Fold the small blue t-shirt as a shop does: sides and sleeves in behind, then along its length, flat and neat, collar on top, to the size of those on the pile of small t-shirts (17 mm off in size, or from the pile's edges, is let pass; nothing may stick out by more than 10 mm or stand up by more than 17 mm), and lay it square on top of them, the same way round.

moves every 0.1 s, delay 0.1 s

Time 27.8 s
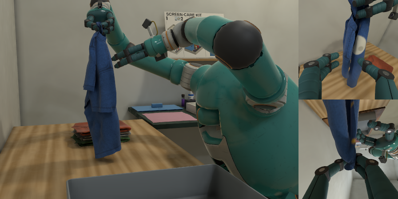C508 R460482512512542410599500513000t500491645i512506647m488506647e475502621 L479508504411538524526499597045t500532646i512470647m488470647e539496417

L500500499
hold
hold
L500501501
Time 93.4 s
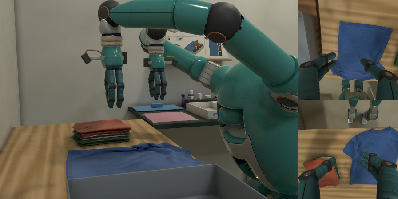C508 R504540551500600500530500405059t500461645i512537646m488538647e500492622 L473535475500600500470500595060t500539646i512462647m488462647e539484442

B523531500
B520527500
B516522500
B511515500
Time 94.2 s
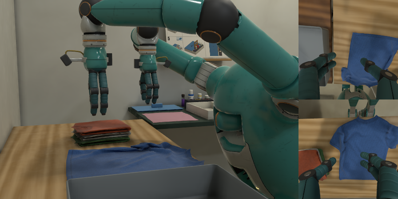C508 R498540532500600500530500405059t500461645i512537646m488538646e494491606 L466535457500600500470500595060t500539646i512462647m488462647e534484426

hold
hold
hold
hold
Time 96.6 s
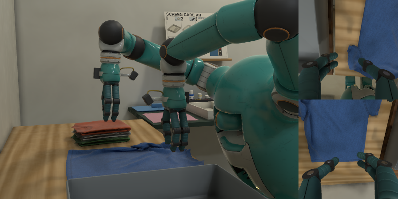C508 R467547484494600493530495405044t500468646i512530647m488530647e484498561 L518561461500600500470500595050t500534646i512467646m488467647e558485401

R489516468 L515508501
R489517467498500501500e504510469
R490518466498500501500e506510468 L500500500
R491517468497500501500
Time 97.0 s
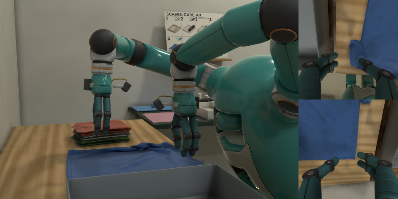C508 R462554469493599490530493405044t500468646i512530647m488530647e485502547 L522563461500600500470500595050t500534646i512467646m488467647e560485400

R495511480
hold
hold
R500500501
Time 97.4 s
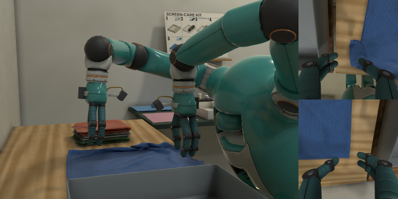C508 R461557464493599488530491405044t500468646i512530647m488530647e486505543 L522563461500600500470500595050t500534646i512467646m488467647e560485400

hold
hold
L500500501
hold
hold
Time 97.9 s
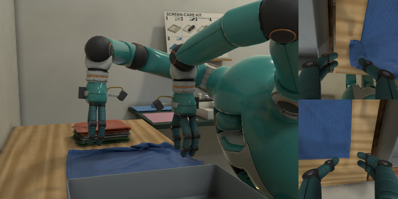C508 R461557464492599488531491405044t500468646i512530647m488530647e486505543 L522563462500600500470500595050t500534646i512467646m488467647e559485400

hold
R493514495502501500500t500505500i500494500m500494500 L495510501500501500500t500494500i500508500m500505500
R486529491503502499500 L490520502500502500500i500510500
R484536490503502499500t500505500m500494500 L488525502500502500500t500494500i500505500m500505500
R484532491503502500500t500503499i500497499m500497499 L489523502500502501500t500495500i500504500m500505500
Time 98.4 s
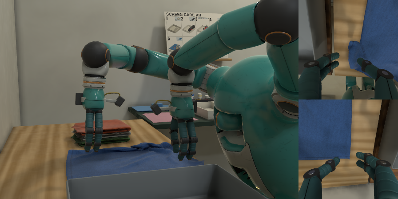C508 R457565462493599491529494404036t500472646i512525647m488525647e488511536 L519569462501600500471500596039t500529646i512474646m488471647e555488402

R487528492503502500500t500509498i500493498m500493498 L491520502500502501500m500505500
R490525492503502500500t500502500i500499500m500499500 L493518502500502500500t500495498i500504499m500503499
R492521494502502500500t500499501m500501501 L495516501500502500500t500499500i500501500m500502500e491504504
R495518497502502500500i500503501 L496514501500502500500
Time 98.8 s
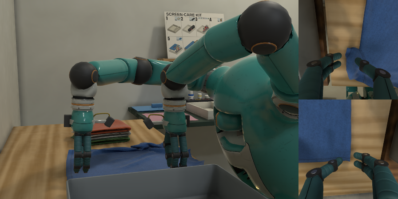C508 R452577459494600496526498403026t500478645i512521646m488521646e492519526 L516577463500600500474501597030t500523645i512477646m488476646e549491403

R498514499502502500500 L498511500
R499512499m500501500 L500510500t500501500
R500510499 L500509500
R500510500 L500510500
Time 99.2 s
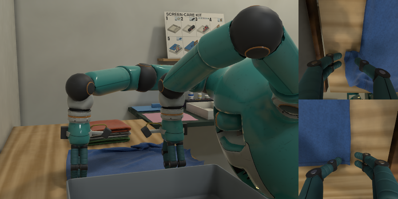C508 R451582458494600498524500403031t500475646i512523647m488523647e494523523 L515582463500600500475501597031t500524646i512477646m488476647e547493404

R500508500 L500508500
R500506500 L500507500
R501504500 L500505500
R500504500 L500504500
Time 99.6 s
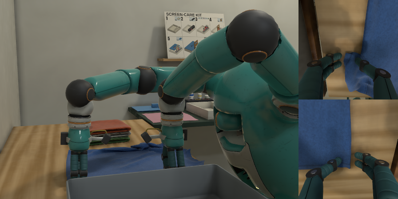C508 R451585458493600498524500403031t500475646i512523647m488524647e494524523 L515586463500600500475501597031t500525645i512477646m488476647e546494404

hold
hold
L500501499500501500500
Rt500504500i500496500m500495500 Lt500497500i500503500m500504500
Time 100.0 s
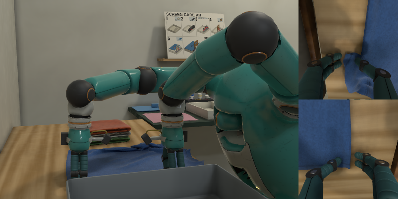C508 R451585458493600498524500403031t500475645i512523646m488524647e494524523 L515586463500600500476500597031t500524645i512477646m488476647e546495404

R500503501t500505500i500495500 L500501500500500500500t500496500i500504500m500505500
Rt500505500m500494500 L500501501t500496500i500504500m500505500
R499503502t500505500i500495500m500494500 Lt500496500i500504500m500505500
R499503502t500505500i500495500m500494500 L499501501t500496500i500504500m500505500
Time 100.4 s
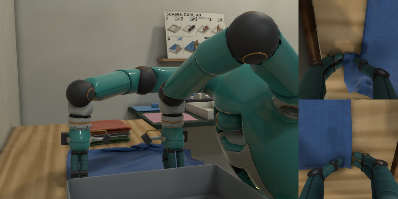C508 R451585459493600498524500403022t500480645i512520646m488518647e494524524 L515586463500600500476500597023t500521645i512480646m488481647e546495404

R499503502t500505500i500495500m500494500 Lt500496500i500504500m500505500
R499502502t500505500i500495500m500494500 L500501501t500496500i500504500m500505500
R499502502t500505500i500495500m500494500 L500501501t500496500i500504500m500505500
R499502502t500505500i500495500m500494499 L499501501t500496500i500504500m500505500
